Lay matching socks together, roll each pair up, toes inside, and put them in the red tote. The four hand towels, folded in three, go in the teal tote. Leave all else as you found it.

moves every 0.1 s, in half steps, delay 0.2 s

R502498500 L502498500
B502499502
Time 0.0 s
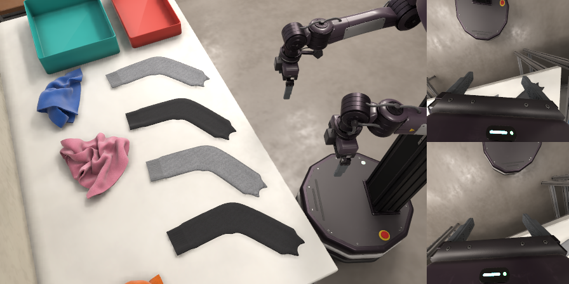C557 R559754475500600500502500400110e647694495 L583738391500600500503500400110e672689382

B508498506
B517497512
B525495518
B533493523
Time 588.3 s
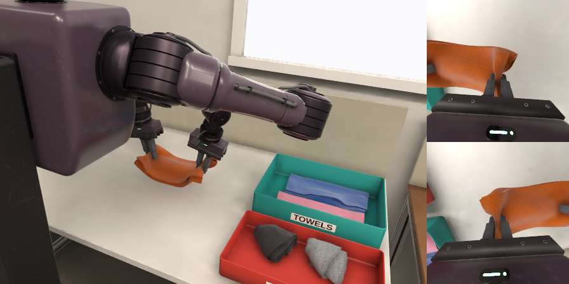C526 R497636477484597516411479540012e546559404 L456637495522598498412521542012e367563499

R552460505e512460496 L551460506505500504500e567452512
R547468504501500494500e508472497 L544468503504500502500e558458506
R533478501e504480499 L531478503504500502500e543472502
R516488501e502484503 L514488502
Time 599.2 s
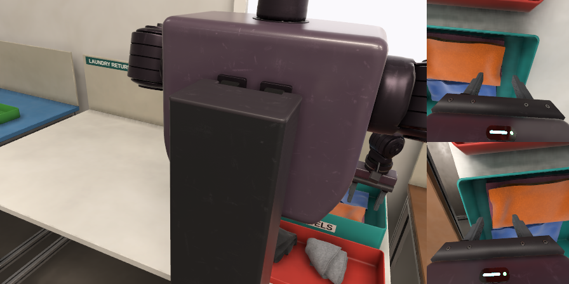C526 R618645451499600509409495542064e644555380 L562645477507600504409505542065e487555474

R494440495e509464499 L490440497504500499500e495450511
R494456495502500499500e507468503 L492456496e496464505
R496474498e502480503 L494476499
L497492500500500500500
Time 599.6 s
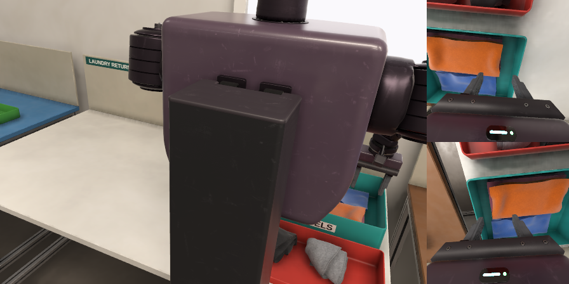C526 R617632451500599512409495542064e646548377 L561632476509599508409505542065e484546477

hold
L497500500
hold
hold
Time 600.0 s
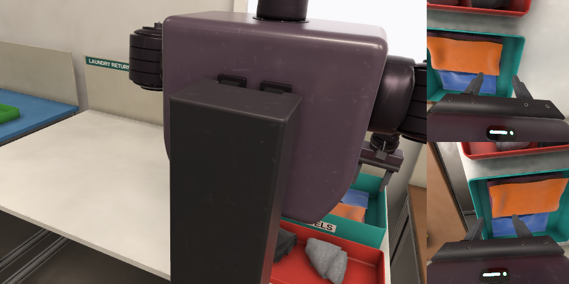C526 R617630451500599512409495542064e647545377 L561630476509599507409505542065e484544477

L496498498
L494498499
hold
L497498500
hold
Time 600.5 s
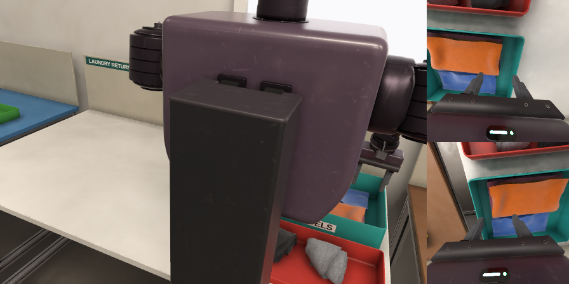C526 R617630451500599512409495542064e647545377 L560630477509599507409505542065e483544477

hold
R500498497500492500476
R502498496500484500500
R507498495499478498500
R509500496498470497500
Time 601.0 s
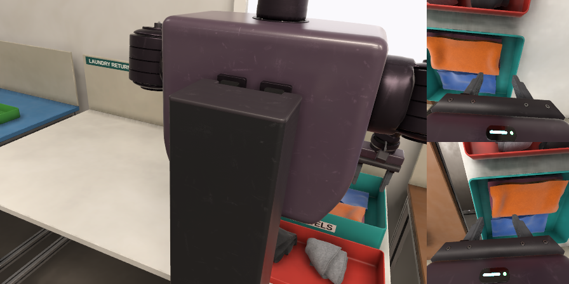C526 R617630450499599512408495538064e647545377 L560630477509599507409505542065e483544477

R511500495498466497500
R508500494498466497500
R508498494498468497500
R508498494497468500500
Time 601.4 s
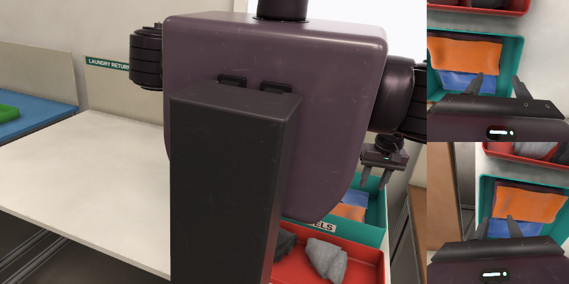C526 R620630449499600510401497513040e647545376 L560630477509599508409505542065e483544477

R509500496497468500500
R508502494498468497500
R508502494498466497500
R508500494498466497500
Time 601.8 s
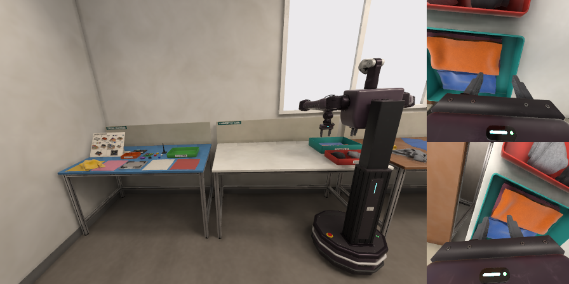C517 R855633670496600506410499456040e902547610 L787632676506599510401505509065e714547650

R510500497499468496500
R510502497499468498500e496492507
R510502497499468498500
R510502497499468498500
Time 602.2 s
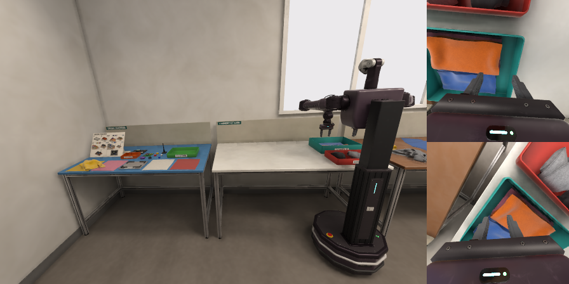C517 R857634670496600504423500437040e902546610 L787632676506599510401505509065e714547650

R510504497499466496500
R508504498499466496500
R506504498499468498500
R508506498499468498500
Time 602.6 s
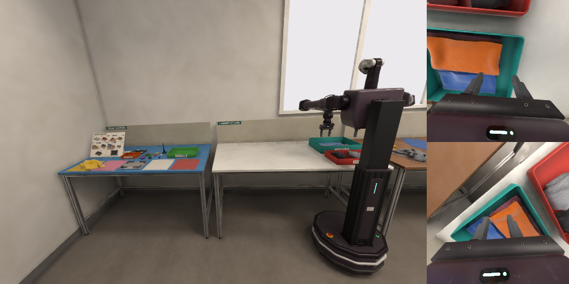C517 R860635670497600503442501419040e902545611 L787632676506599510401505509065e714547650

R510506497499468498500
R507508496499466498500
R507508496499466496500
R506508498499468496500
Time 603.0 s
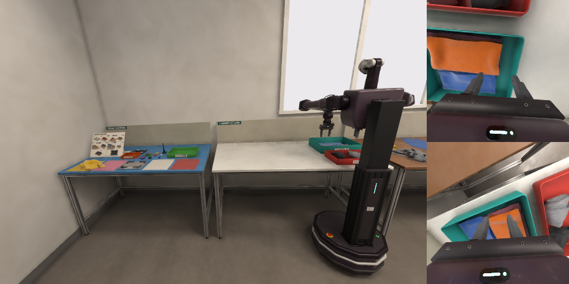C517 R862637670498600501467501406040e902545611 L787632676506599510401505509065e714547650

R504506499499476498500
R503504497500482500500
R501500498500490500500
hold
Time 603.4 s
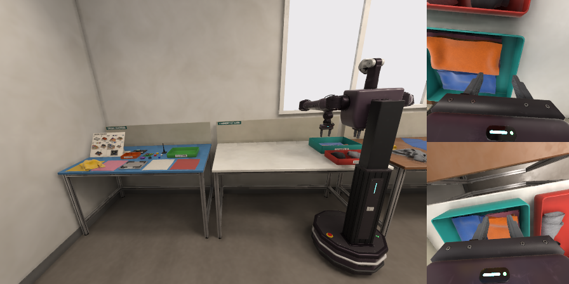C517 R863639670500600500485500401040e901545612 L787632676506599510401505509065e714547650

hold
hold
R493490491501500502500 L498488501502508499500
R489482484502500508500 L499476504504516499500
R485474477501502512500 L500464508508522498500
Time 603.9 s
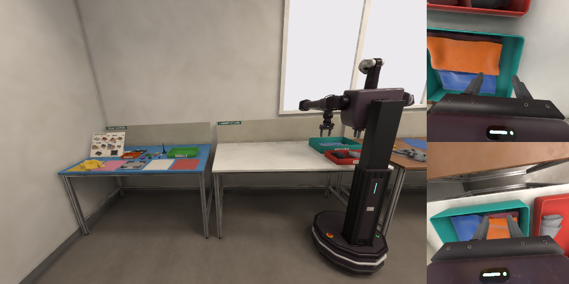C517 R863639670499600500487500401040e902544611 L787632676506599510401505510065e713546650

R484468471502502516500e519486472 L501454510510528497500e488464501
R480464472503502518500 L500450515510532497500e490450501
R479464471503502518500 L500450515510532497500e489458497
R477466471503502518500 L502450514510532497500e489468497
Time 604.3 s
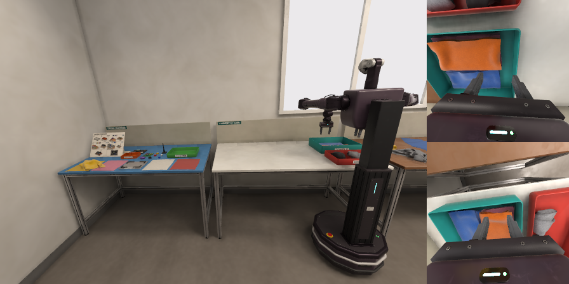C517 R861634666491600502487500401040e905543606 L787625678509599514403505526065e711542650

R478468473503502518500 L502450514510532497500e486474496
R478468473503502518500 L500450516510532497500e484474494
R475470472501502518500 L500450516510532497500
R476468474503500518500 L502448516510532497500
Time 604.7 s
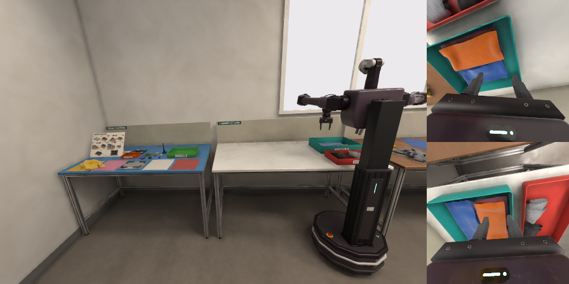C517 R857626660478597504485501401040e910541596 L788614682514597518413504549065e708533649

R475470472503500518500 L502448516510532497500
R475472472502502516500 L504448515509532493500
R474472474502502516500 L506448515505532488500
R472472475503500518500 L508448514505532488500
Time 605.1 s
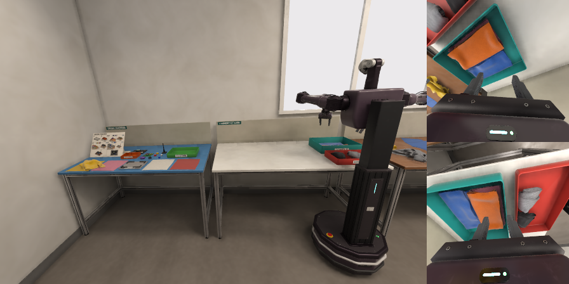C517 R852620654465593506484501401040e914540587 L789603686521595521428501569065e704528648

R473474472503500518500 L509448516505530488500
R473474472503502518500 L513446515503530487500e492484494
R472474475503502518500 L516446514503530487500e499482496
R472474475502500516500 L518448514505532488500
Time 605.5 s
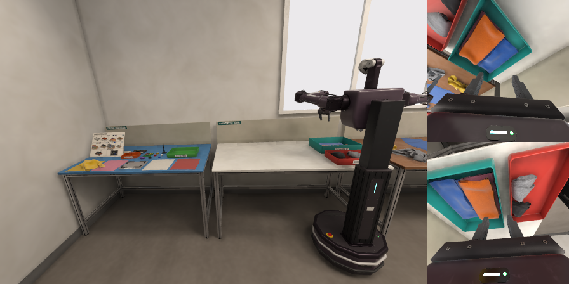C517 R847614649453588508483500401040e915540579 L791592690534592518447503585065e700526646

R472474473504500515500 L518448514505532488500
R470474473505502517500 L520446513503530487500
R468474476503502518500 L521444515503530487500
R468476476503500518500 L523444514505532488500
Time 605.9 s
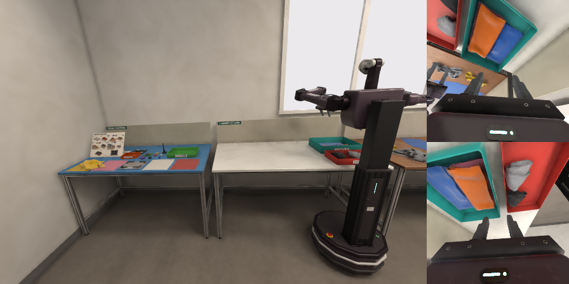C517 R841609643443581511482501402040e916539570 L795580693546588511469504595065e700522645

R468476476503500518500 L525446514505532488500
R468478474503502518500 L525446516505530488500
R468478476504502515500 L523448514503528489500
R473482478503500512500 L517456510503524489500
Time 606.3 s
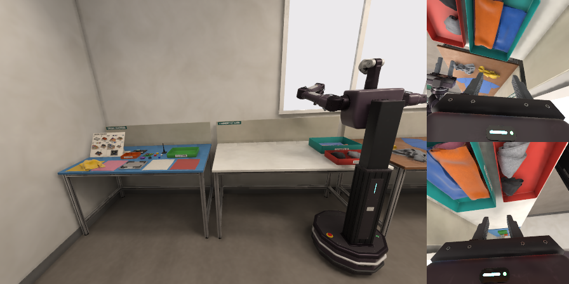C517 R835604638432572513481500402040e916538562 L801568697555583501494503600065e706518646

R481488483501500510500 L512468507502518491500
R487494491 L505482503
R495496497501500502500 L500494500502502499500
R498498499
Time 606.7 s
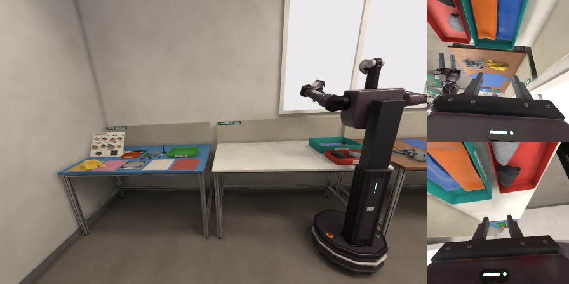C517 R829600634426565515480500402040e916537557 L805559700561579492512501599065e714514647

hold
hold
hold
hold
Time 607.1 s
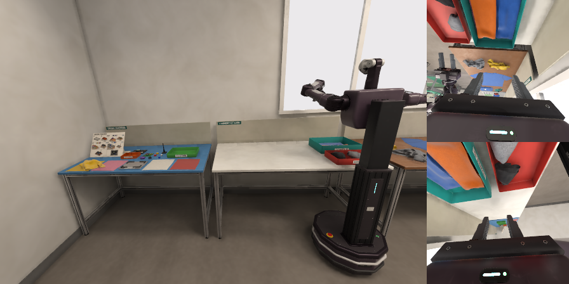C517 R829600634425564515480500402040e916537557 L806558701561579492513500599065e714513647

L496500495
hold
L497500497
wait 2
B498500500
B493500500
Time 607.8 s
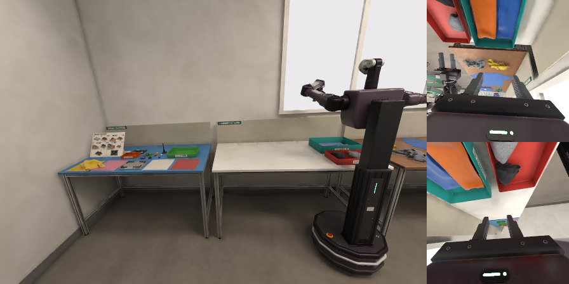C517 R829600634425564515480500402040e916537557 L806559700561579492513500599065e714513647

B486500500
B477500500
B470500500
B463500500
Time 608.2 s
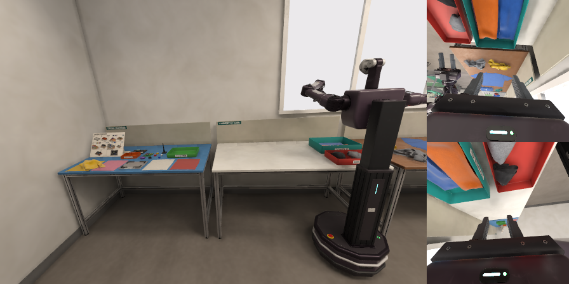C517 R829600630425564515480500402040e915537553 L805559697561579492513500599065e714513644

B456500500
B450500500
B446500500
B441500500
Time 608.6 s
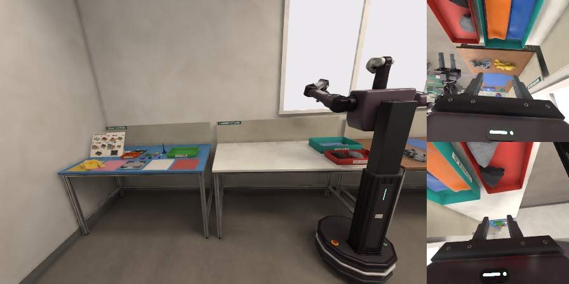C517 R827600612425564515480500402040e914537537 L804558679561579492513500599065e712513628

B437500500
B434500500
B432500500
B430500501
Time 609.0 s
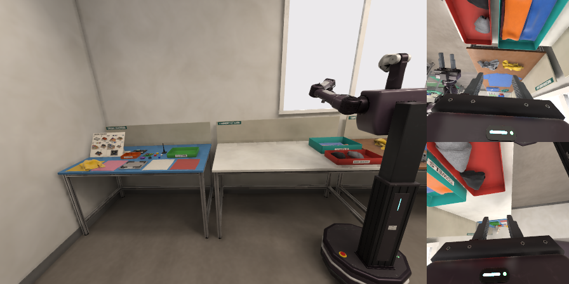C517 R825600586425564515480500402040e911537512 L801559652561579492513500599065e710513602

B430500501
B430500500
B431500500
B433500500
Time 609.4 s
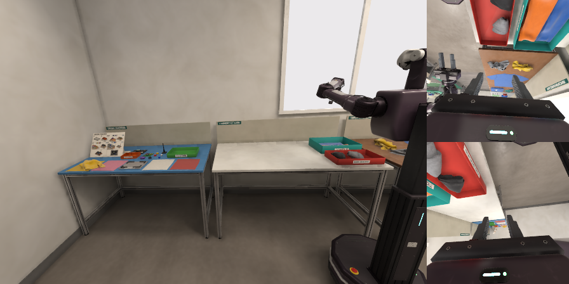C517 R821600551425564515480500402040e908537474 L798558617561579492513500599065e706513564

B436500500
B439500500
B444500500
B449500500
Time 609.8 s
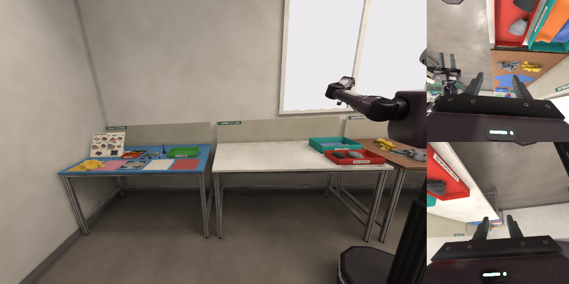C517 R819600525425564515480500402040e906537452 L795558592561579492513500599065e704513542

B455500500
B461500500
B468500500
B475500500
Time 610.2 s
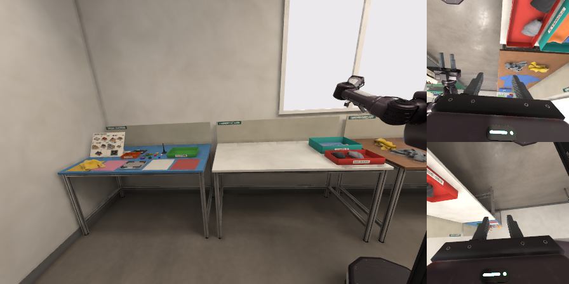C517 R817600504425564515480500402040e904537430 L793558570561579492513500599065e702513519

B483500500
B490500500
hold
hold
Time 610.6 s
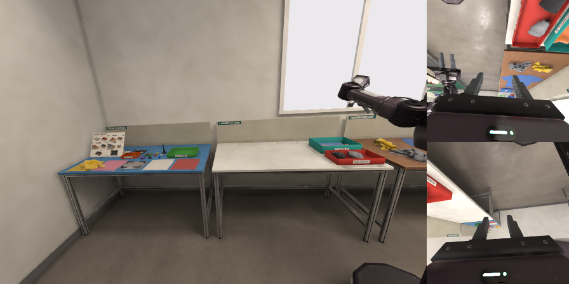C517 R816600494425564515480500402040e903537418 L792558560561579492513500599065e702513508

hold
hold
hold
hold
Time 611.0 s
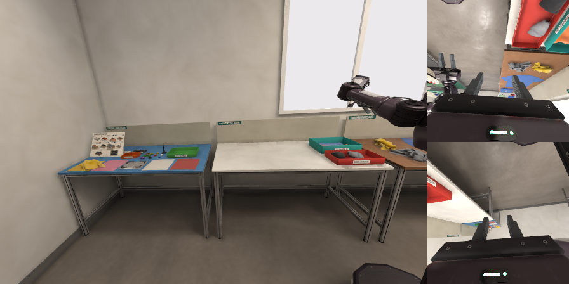C517 R816600494425564515480500402040e903537417 L793559561561579492513500599065e701513507

hold
hold
hold
hold
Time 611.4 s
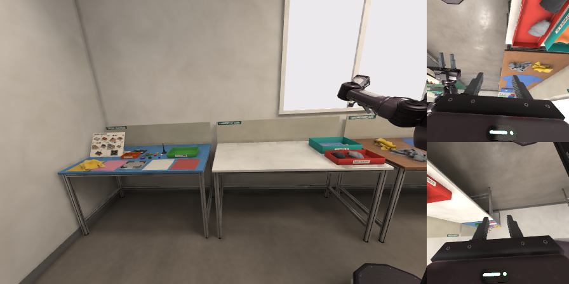C517 R816600494425564515480500402040e903537417 L792558560561579492513500599065e701513507

B500503500
B501508500
B502514500
B502518500
